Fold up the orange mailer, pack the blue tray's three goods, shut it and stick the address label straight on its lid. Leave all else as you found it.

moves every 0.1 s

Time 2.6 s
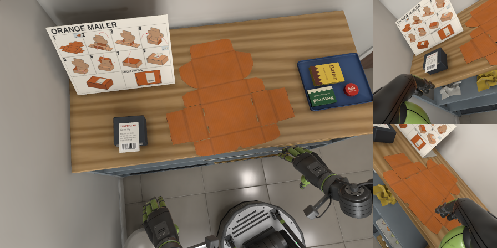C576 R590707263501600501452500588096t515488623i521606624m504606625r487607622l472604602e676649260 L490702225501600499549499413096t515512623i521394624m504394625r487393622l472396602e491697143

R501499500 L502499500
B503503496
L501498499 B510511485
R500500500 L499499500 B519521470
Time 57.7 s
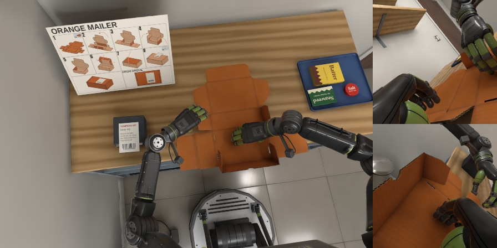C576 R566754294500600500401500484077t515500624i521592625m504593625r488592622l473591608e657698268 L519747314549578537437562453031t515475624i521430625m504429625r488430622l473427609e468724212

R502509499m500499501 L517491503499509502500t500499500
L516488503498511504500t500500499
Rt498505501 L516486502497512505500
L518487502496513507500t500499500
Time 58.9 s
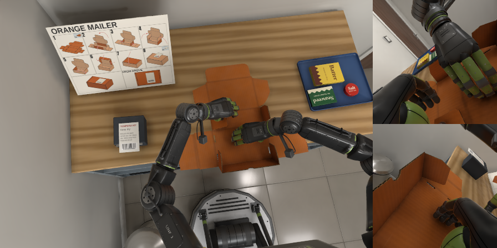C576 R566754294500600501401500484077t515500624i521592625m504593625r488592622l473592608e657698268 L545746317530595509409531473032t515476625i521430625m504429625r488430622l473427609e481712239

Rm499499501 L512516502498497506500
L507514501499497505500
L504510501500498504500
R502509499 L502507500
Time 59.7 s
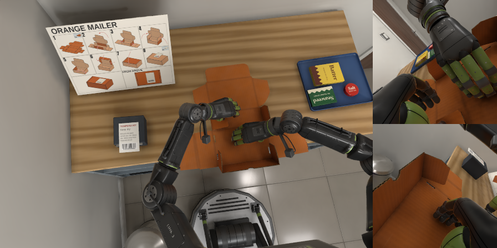C576 R567754294500600500401500484077t515501624i521592625m504593625r488592622l473592608e656698268 L545746317531595509409532473031t515475624i521430625m504429625r488430622l473427609e483712240

Rm499498501 L478480495502504490500t499501500
L477485495502504490500
L479491497502501492500t500501500
L483496498501496494500
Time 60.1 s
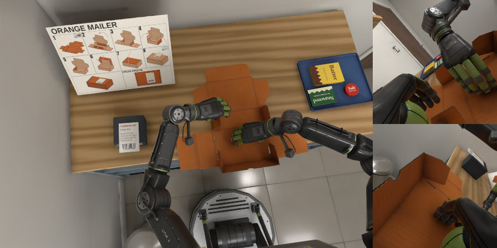C576 R567754294500600500401500484077t515501624i521592625m504593625r488592622l473592608e657698268 L536740315543590512414545477032t515476624i521430625m504429625r488430622l473427609e478713236

L487497498501494495500
L490499498501494496500
Rm500497501 L491500499501495497500e491502491
L492501500501495498500
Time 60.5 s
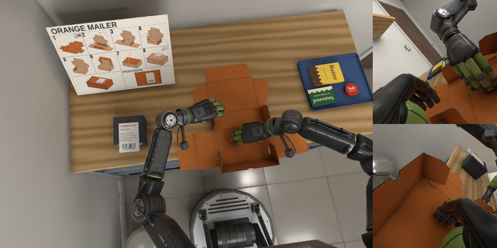C576 R567754294500600500401500484077t515501624i521592625m504593625r488592622l473592608e657698268 L531740315547587517418550470032t515476624i521430625m504429625r488430622l473427609e474715231

L493501499501495498500
L493501498501496497500
Rt497509501 L494501499501497498500
hold
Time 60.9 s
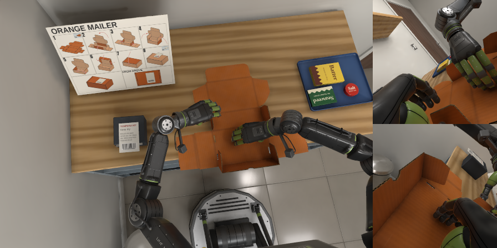C576 R566754294500600500401500484077t515500624i521592625m504593625r488592622l473592608e657698268 L529741315548585521422553466032t515476624i521430625m504429625r488430622l473427609e472717227

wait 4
Rm499497501 L500500500
hold
Rt497510500 L500500500
hold
hold
hold
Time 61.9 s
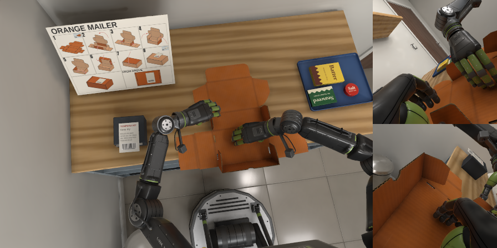C576 R567754294500600500401500484076t515501624i521592625m504593625r488592622l473593608e657698268 L528741315548585521422552466032t515476624i521430625m504429625r488430622l473427609e472717227

R504487500501499500500t500515500i500486500m500487500r500489500l500488501 L501500499500503506500t501497500i500501500m500501500r500501500l500501500
R508466503502498500500t500514500m500488500 L502501498500507513500t501493499i500504500m500502500
R517457512504497501500t501510500i500487500m500488499r500489500l500488500 L504500497501509515500t500498500i500501500m500501500
R527462518505496500500t501501500i500497500m500495500r500492500l499496500 L504501496501509515500t500502500
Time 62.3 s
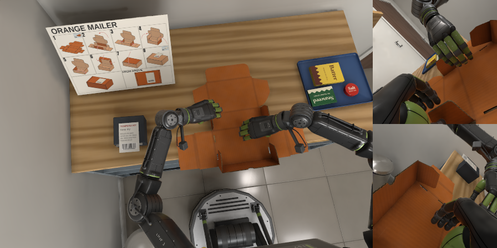C576 R572741298500600504402500480047t515516624i521577625m504579625r488580622l473579609e660693268 L529743314534592517411538475026t515472624i521432625m504431625r488430622l473428609e472713231

R532470526505496500500t501507499i500497500m500498499r500493500l500497500e512483498 L504501496500508516500
R531477532505496501500t500502500i500496500m500496500l500496500e508485499 L504501497500508516500
R524489540506496501500t500503500m500495500r500496500e497493503 L504501498501509515500
R517503543505496500500t500503500i500496500 L503503498501509515500
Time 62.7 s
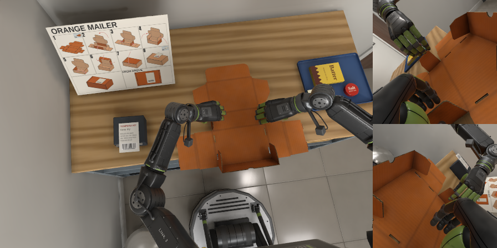C576 R583734315498599512403501474039t515520624i521573625m504574625r488573622l473575609e663687268 L529744313513598514402515488030t515475624i521431625m504431625r488430622l473428609e474707236

R509523531t500504500i500498500m500499500 L503502497501508515500
R504537515t501511498i500494499m500498499r500497500l500497500 L502501497500507514500t500496500i500504500m500504500r500504500l500504500
R502527504t500501500i500499500m500499500 L502500497500503509500t500495499i500503499m500502499
R501508500t500505499i500497500m500497500r500495500l500495500 L502499498500498503500t500497500i500504500m500504500r500504500l500504500
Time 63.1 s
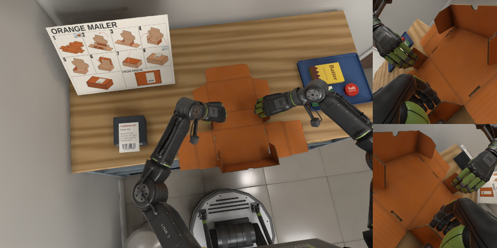C576 R586745321498599513404501473030t516526624i521569625m504572625r488570622l472572609e658693269 L530745313498599514400498495023t515472624i521434625m504433625r488434622l472432609e476703241

R499499498501502500500t499500501i500498501m500496501r500495500l500496500 L502499498500496500500t500497500i500504500m500505500r500505500l500505500
R498498498501504501500t500502501i500496500m500490500r500494500l500495500 L502499499500495499500t500492501i500508501m500506501r500505500l500505500
R498499499501504501500t500501501i500496500m500495500r500495500l500495500 L502499499501495499500t500497500i500504500m500505500r500505500l500506500
R498499499500504500500t500508500i500495500m500494500r500494500l500495500 L502499500501496499500t500496500i500506500m500505500r500505500l500506500
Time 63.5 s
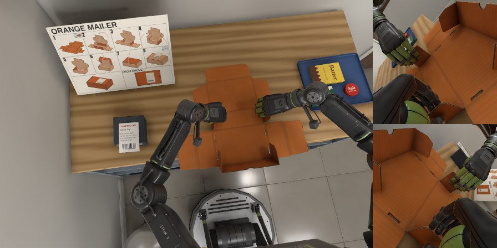C576 R585745321498599514403501478021t515528624i521565625m504564625r488563622l472565609e659693269 L530745313498599514401499488012t515467624i521440625m504440626r488440622l472438609e475704240

R498499498500505500500t500504500i500496500m500495500r500494500l500495500 L502499500500497499500t500496500i500506500m500506500r500505500l500506500
R499499499500505501500t500504500i500495500m500495500r500494500l500495500 L501499499500497499500m500505500r500505500l500506500
R499499499500504501500t500504500i500495500m500495500r500494499l500495500 Lt500496500i500506500m500506500r500505500l500506500
R499499498t500505500i500495500m500495500r500494499l500495500 Lt500495500m500505500r500505500
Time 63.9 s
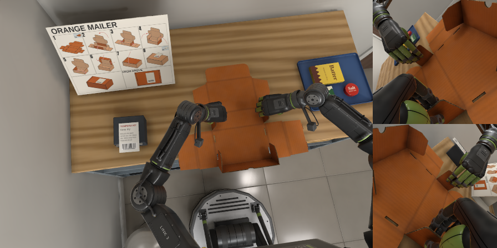C576 R584745321498599514401500484009t515534625i521559625m504558626r488555622l472559609e660693268 L531745313498599514401500485001t515463625i521447626m504447626r488446622l472446610e475704239

R499499498500501500500t500505500i500495500m500495500r500495500l500495500 Lt500497500i500504499
R500499499t500505500i500495500m500494500l500495500 Lt501492497i499505497m500501498r500505499l501504500
Rt500500499i500495500r499500500 Lt502483493i499508496m500503497r500503499
Rt500505498i500498499m500499499r500498499l501496500 Lt502477490i499511495m500504497r500503498
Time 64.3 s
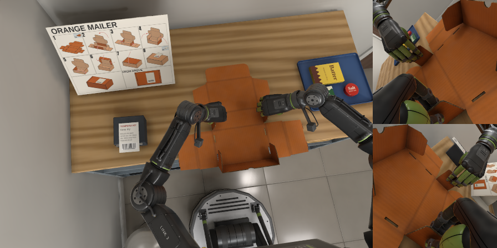C576 R584745321498599514401500485002t515536625i521553626m504552626r487553622l472553609e661693268 L531745313498599514401500485000t515462624i521449625m504448625r487448622l473450610e475704239

Rt501514495i500495497m501498498 Lr501504498
Rt502521492i499493496m501497497r501497499 Lm500505498
Rt502522491i499492496m500495497 Lt502480492r501504498
Rt502520492r501496498
L500498498
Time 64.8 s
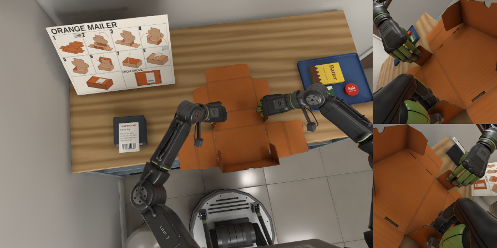C576 R584745321498599514401500484000t515539624i520552624m503553625r488553622l473551609e660693268 L531745313498599514401500485000t515461624i522449625m503448625r488448622l473451610e475704239

hold
hold
hold
R511499503500502500500 L511499505500501500500
R520499508500503500500 L520499512500503500500
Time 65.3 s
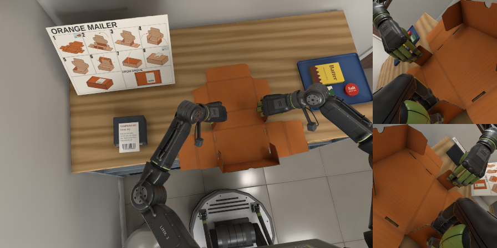C576 R585745322498599514401500485000t515539624i520552624m503553625r488553622l473551609e661693268 L532745314498599514401500485000t515461624i522449625m503448625r488448622l473451610e476704240

R515499515 L515498518
R504499521 L504498522
R497499523e476496511 L497499524
R495499522t502515495i500494498m501496498r500497499 L496499522
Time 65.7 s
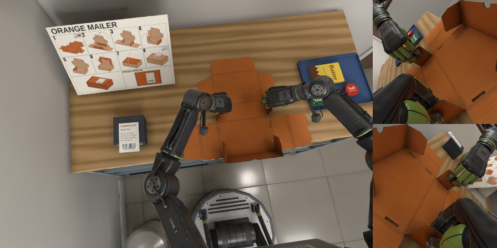C576 R589745331498599513401500487000t515539624i520552624m503553625r488553622l473551609e656692270 L535745324499599513401500488000t515461624i522449625m503448625r488448622l473451610e486702248

R497499513t501505498i500498499m500499499r500499500 L498498512
Rt500499500i500501500m500501500r500501500l500501500
Rt500497500i500503500m500503500r500503500l500504500 L500498498
Rt500496500i500505500m500505500r500505500l500506500
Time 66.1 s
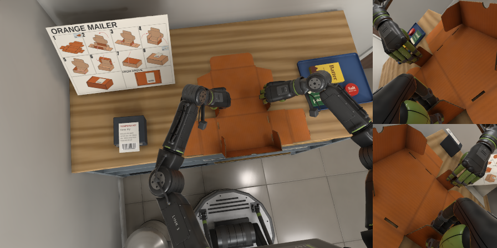C576 R588745334498599514401500487002t515537624i521554624m503554625r487555622l473552609e653692271 L535745327499599514401500488000t515461624i522449625m503448625r488448622l473451610e489700250

Rt500487500i500514501m500514500r501511499l500517500
Rt500489500i500512501l500516500
Rt500493500r500510500l499511500 L500499499
Ri500503500l500504500
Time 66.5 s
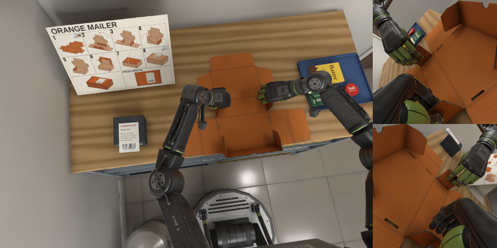C576 R588746334498599514401500487027t515525624i521567625m503568625r488566621l472569609e653692271 L535745327499599514401500487000t515461624i522449625m503448625r488448622l473451610e489700250

hold
hold
hold
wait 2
R499495498
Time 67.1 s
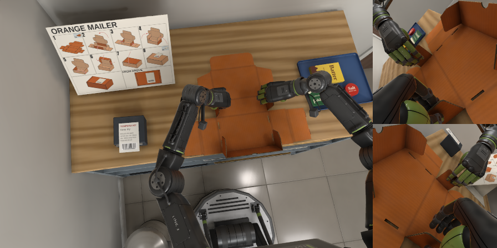C576 R588746334498599514401500487028t515525624i521568625m503568625r488569622l473570609e653692271 L535745327499599514401500487000t515461624i522449625m503448625r488448622l473451610e489700250

R498478495
R494462490499500500500t500494500i500507500m501507500r500506500l500507500
R485469477497500500500t500482500i500519500m501519500r500514500l500518500
R476486464496500500500t500471500i500529500m500527500r500524501l498527496e506495499
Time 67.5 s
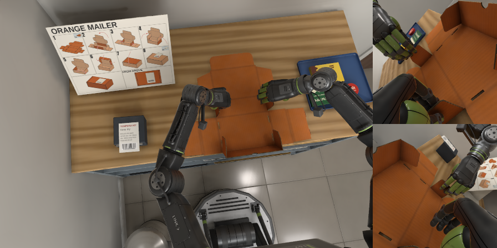C576 R585734329498599512401500487044t515518624i521576625m504577625r488576622l472580610e655688271 L535745327499599514401500487000t515461624i522449625m503448625r488448621l473451610e489700250

R472496458495500499500t500475500i500521500m500524500r500519500l500521494e504497499
R471500458495501499500i500513500r500516499
R474511462495501500500r500509499
R479523469495500500500i500502500
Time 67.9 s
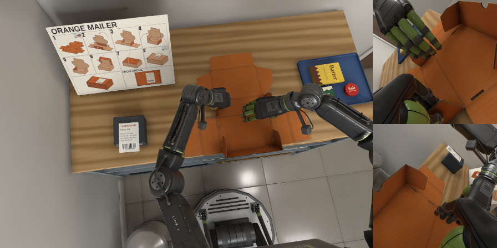C576 R573736311500600505401500488092t515493624i521600626m504600625r487599622l473599605e657688271 L535745327499599514401500487000t515461624i522449625m503448625r488448621l473451610e489700250

R487535482495500500500 Lt501479491m501504498
R495542494497500500500
R500533498e494515498
R501519499e497507499
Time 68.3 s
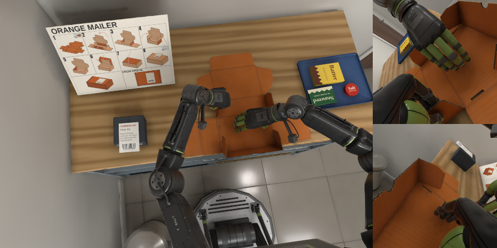C576 R570752307500600500401500488093t515493624i521600626m504600625r487601622l473599605e654696270 L535745327499599514401500487000t515461624i522449625m504448625r488448621l473451610e489700250

R501511499
R500510498
R500507499
hold
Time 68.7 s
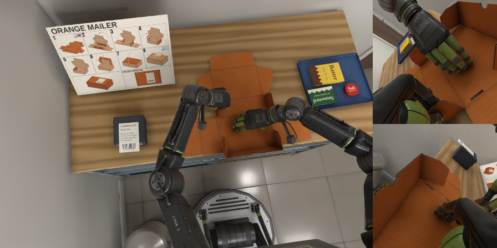C576 R570755307499600501401499488093t515492624i521600626m504599625r487601622l473599605e654697269 L535745327499599514401500487000t515461624i522448625m504448625r488449621l473451610e489700250

Rt500502501
hold
Rt500503501
R501510498m499502502
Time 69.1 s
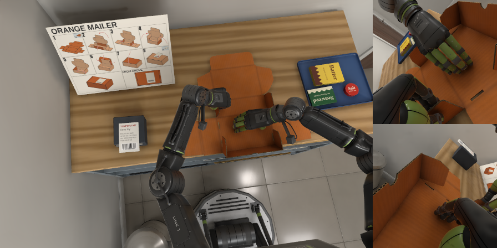C576 R569755307499600501401499488093t515492624i521600626m505599625r487601622l473599605e654697269 L535745327499599514401500487000t515461624i522449625m504448625r488449621l473451610e489700250

R501513498 L500498499500499500500
Rt500504501m498503502 L502496496503496500500
R502514498t500505500m498504501 L504493492506494500500
L504492488507496500500e478503487
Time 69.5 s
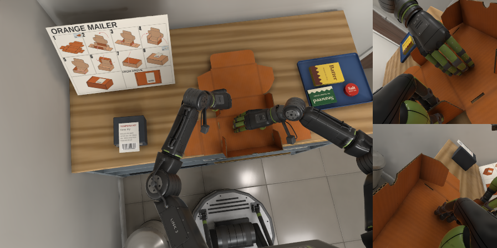C576 R569755307498600501401498488094t515491624i521600626m505598625r487601622l473599605e654698269 L536744326497598518402500483000t515462624i522449625m504448625r488448622l473451610e485702247

Rt500506500m498505501 L504492486508498501500i498510496
Rt500507501 L503492485509500501500
Rt500508502m497506502 L503493485509500500500
L503496485507500500500t504479491i500509496
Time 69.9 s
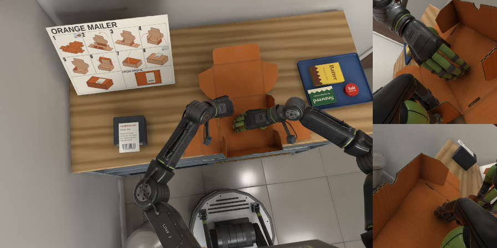C576 R569755307498600501401499488094t515491623i521600626m505599625r487601622l473599605e654698269 L536742321495595532402501481000t513461624i520449625m504448625r488448622l473451610e477704241

Rt499508502 L504498484505500500500
Rt499509502m497506501 L504501483504500500500
L503504483504500500500
Rm496507500 L502507483504500500500
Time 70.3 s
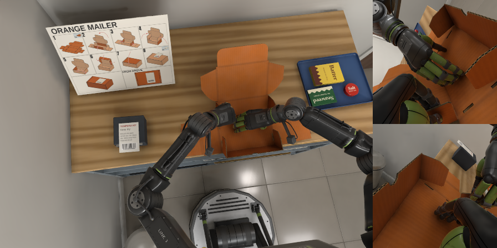C576 R569755307498600501401498488094t515491624i521600626m505599626r487601622l473599605e654698269 L538742315494592540402501481000t512461624i521448625m504448625r488448622l473451610e472706235

Rt500510502 L502510483504500501500t507479491i499510496
R501514499 L502513484503500501500
L502515485503500500500
L501516488503500500500t507480492i500512495
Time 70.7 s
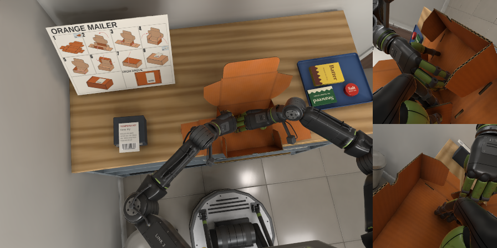C576 R570755307499600501401499488094t515492624i521600626m504601625r487601622l473599605e653698269 L539745309493588547402502482000t513460623i520447626m504448625r488448621l472451610e468709230

Rt500510503 L500516490502500501500l500501499
L499515493
Rt500511502 L498512496500500500500
Rt500506501m499502501 L498509497
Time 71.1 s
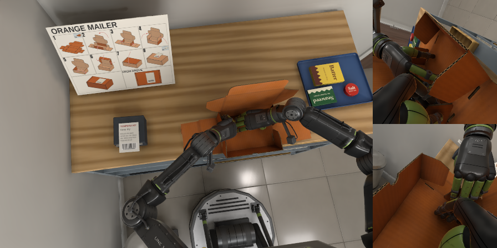C576 R570755307499600501401499488093t515493625i521600626m503601625r487601622l473599605e653698269 L540748307493586551402502482000t514460623i520447626m504448625r488449621l472451609e467711227

Ri500497501m500498501 L498507499
Rt500511502i500494501m501496500
hold
R502512498t500514503i500496501m500496501r500493500l500496502 Lt506478490i499515494m500505498l501501500
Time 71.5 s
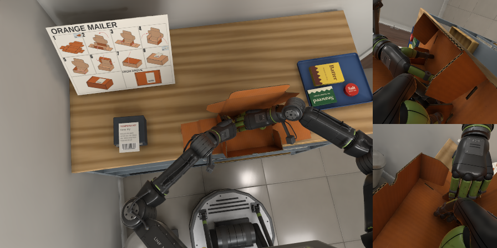C576 R569755307499600501401499488092t515491624i521597626m504600624r487601622l473599605e653698270 L539749306493586551402502482000t514460623i520447626m504448625r488449621l472450609e467711227

R502502498t500524503i500491501m500493501 Lt506475489i499517493m500506497
R502491498499501500500t501533502i500486501m500490501 Lt506475488l501502499
R501481498500505505500t501529501i500488501
R502474499502510510500t501518498i500492500m500494500r500497500l500497501 Li502518492
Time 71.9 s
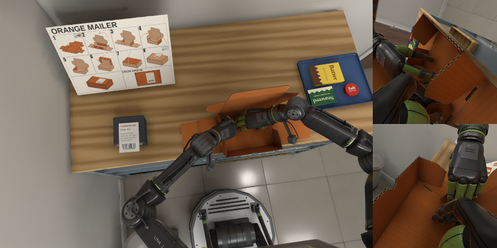C576 R570751307497600501400497491052t516521627i521584627m504591625r488594622l473595607e656697269 L539749307493586550402503482000t514459623i518446626m504448625r488450621l473451609e467711226

R503472498503512511500t501519493i500479495m500483498r500492500l500493502
R503473497503513512500t499499498i500504498m500490500r500490500l500492502e526494489
R502474495503513512500i500500499m500488500r500488500l500485501
R502475492503513512500t499493501i500498500m500499501r500486500l500485500
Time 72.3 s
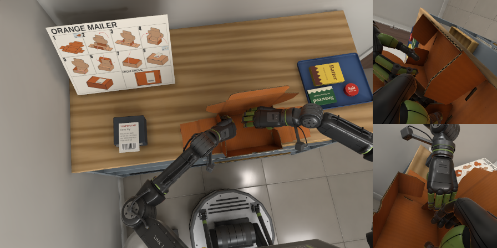C576 R570739306480598508403479510036t515528624i521579626m504578625r488583622l473584609e668694264 L539749307493586550402502482000t514459623i516446626m503448625r488450621l473451609e467711226

R500483491503510509500t501510498i500486499m500499500r500488500 Lt506476489i503519492l499500500
R500493494501504504500t500499501i500495500m500495500r500495500
Ri500499500m500495500r500496500l500497500
Rm500495500
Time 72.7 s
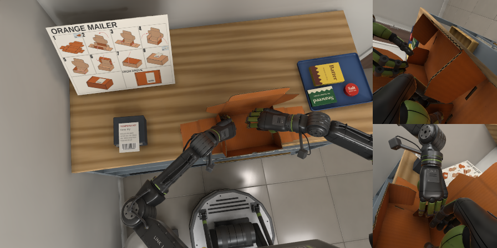C576 R570735304473596512406471518029t515527624i521569625m504572625r488572622l473573609e673694261 L539749307493586550402502482000t516459623i522446626m504448625r488450621l472451609e467711226

R500499499500500500500t500505499i500496500m500499500l500499500 L500499499500500500500
Rt502517495i500490498m500497499 Lt503476489i497518492l501501500
Rt503526491i500486496m500494498
Rt502520492m500493498
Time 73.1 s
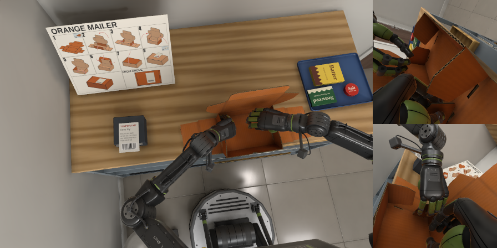C576 R570735304473596512406471518007t517542620i521560623m504568624r488570622l472572609e673694261 L539748307493586551402503482000t519460624i528448626m504449624r488450621l472451609e467711226

Rt501510496 Lt500474488i491515493m501504498l502502499
R500499499t498477507i500512503m500504502
Rt498476507i500511503 Li495518492m501505498l503502499
Lt502477489i503520491m500506497l502501500
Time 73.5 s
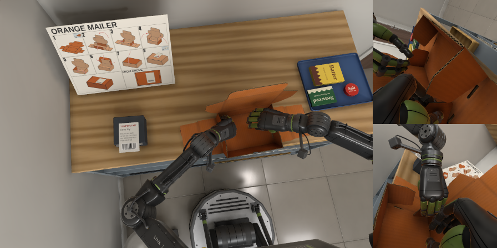C576 R570735304473596512406471518021t516531624i521567625m504568625r488570622l472572609e673694261 L539749307493586551402503482000t516458623i518446626m504448625r488450621l473452609e467711226

hold
Li498520491l499500500
hold
R500499498
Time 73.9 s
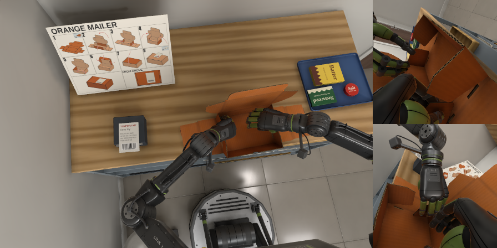C576 R570735304473596512406471518030t515524625i521569625m504569625r488570622l472572609e673694261 L539748307493586551402503482000t517459623i522446626m504448625r488450621l474452609e467711226

R500494493501504503500 L499504497
R501488487502508507500 L499506496498500501500t499477489
R501489480503511510500 L500506496
R500494474503512511500 L500505497
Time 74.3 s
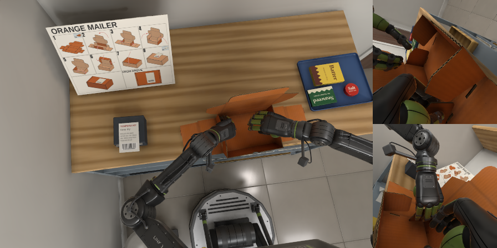C576 R570731299466592518412462527030t515524625i521569625m504569625r488570622l472572609e678695257 L539749306493586550402502482000t517459623i522447626m504449625r488450621l473452609e467711226

R499498471503512512500
R499500472503512512500
R499501473503512512500
R499502473503513512500
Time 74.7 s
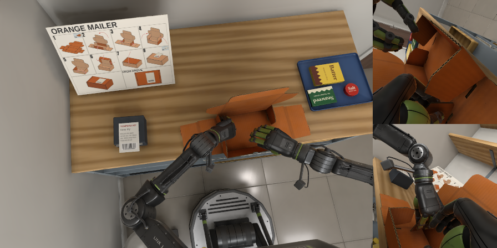C576 R569731287454584529426446540030t515524625i521569625m504569625r488570622l472572609e682710245 L539749306493586550402502482000t517459623i522447626m504449625r488450621l473452609e467711226

R499506474503513512500
R499510477503513512500 Lt498477489r500501500l501501499
R500517486503511509500
R500522495503509506500e488529461
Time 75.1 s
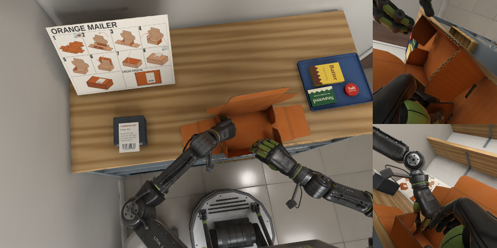C576 R569735278447574541445433550030t515524625i521569625m504569625r488570622l472572609e679730224 L539749306493586550402502482000t517459623i522447626m504449625r488450621l473452608e467711226

R499515504502505504500e491515481
R498504510e495504501
R499499514e497499511
R498498513e497497513
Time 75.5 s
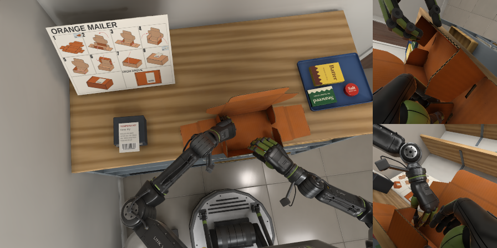C576 R568739282446571544450430551030t515524625i521569625m504569625r488570622l472572609e676733221 L539749306493586550402502482000t517459623i522447626m504449625r488450621l473452608e467711226

R498497513e497497513 L500506497505500501500
R498497513e497497511 L500507496511500502500
R499499508e498498507 L499508496513499502500
Re499499503 L499508496513499502500
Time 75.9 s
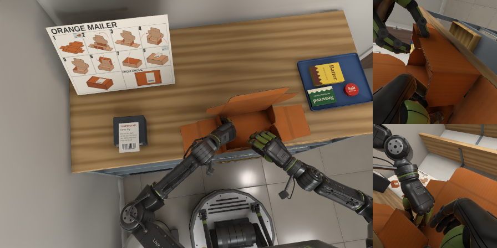C576 R567738287446571544449430551031t516524625i521569625m504569625r488570622l472572609e675732226 L539749306491578562402503482000t516459623i522447626m503448625r488450621l473451609e466714222

Rt499501499 L499509496514500503500t497477489r500503499l502501500
R500499500 L499509497514500503500
L499509497514500503500
R500499499t498501500 L499509498514500502500
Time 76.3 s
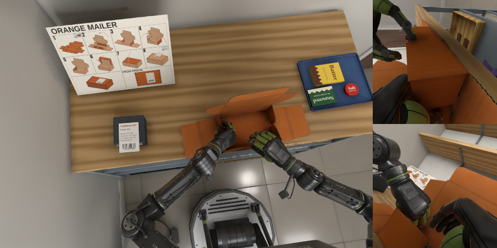C576 R567738287446572544449430551030t516524624i521569625m504569625r488570622l472572609e675732226 L539750306488562577402503483000t514460623i522447626m503448625r487449622l473450609e466720215

R501499490 L498508498509500502500t500477490m501506497r501505498
R505499481t498496500i500506500m500506500r500505500l500505500 L498507499
R522500486t500488500i500512500m500512500r500512500l501509500
R540501496t501489500i500511500
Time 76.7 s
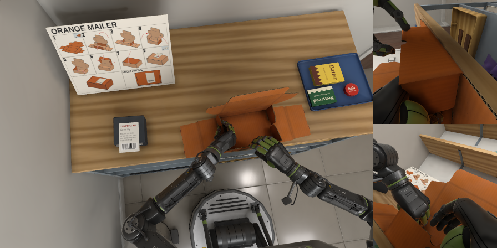C576 R572738282446571545450430551041t514520624i521575625m504575625r488576622l473577609e680731220 L539750305488557581401503483000t514460624i522448626m504448625r487449622l473451609e466722213

R548501502500496500500l500506500 L499507500502499501500
R550501504501492501500l499504500
R550501506501489503500
R549501507501487503500l500501500
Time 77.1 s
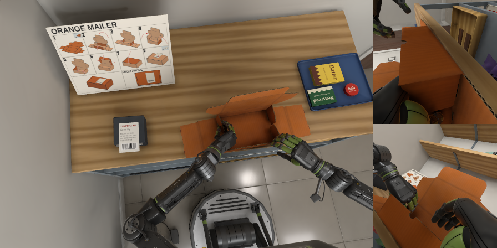C576 R594739284440570539446429545053t515513624i521581625m504581625r488582622l472584609e697713213 L539750305488557581402503483000t514460624i522448626m504448625r487449622l473451609e466722213

R548501511502486503500
R546501516502485504500
R544499524502485504500 Lt501476489m501505497r501506497
R541500529502485503500
